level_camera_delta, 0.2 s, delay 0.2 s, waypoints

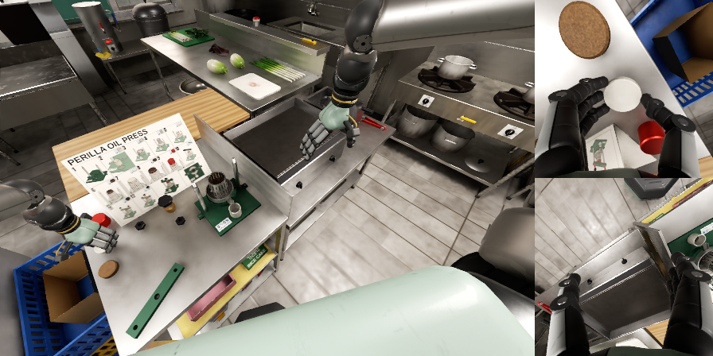R 184 395 440, 0 100 0, -97 0 -24, 126, tips 0 -75 145, 23 74 147, 0 74 147, -23 74 147. L -596 693 254, -1 100 -2, -100 -1 0, 52, tips 0 33 144, 23 -30 146, 0 -36 147, -23 -28 146. Base. Camera 727, 0 78 63, 100 0 0

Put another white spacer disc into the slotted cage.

R501500500500500500500 L500488500501500499486t500491498i500503500m500513498r500500499 B500500500
